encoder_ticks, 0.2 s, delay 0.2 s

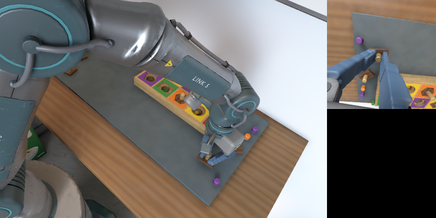R joints 45 22 107 0 51 -23, 390 -358 59, 0 0 -100, 38 93 0, 15. Torso joints 27. Base. Camera 17 -361 659, 58 24 -78, 48 -88 9
2559,2301,3263,2048,2629,1790,15,27,0,0,2048

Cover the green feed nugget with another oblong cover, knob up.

2495,2232,3267,2048,2695,1865,12,27,0,0,2048
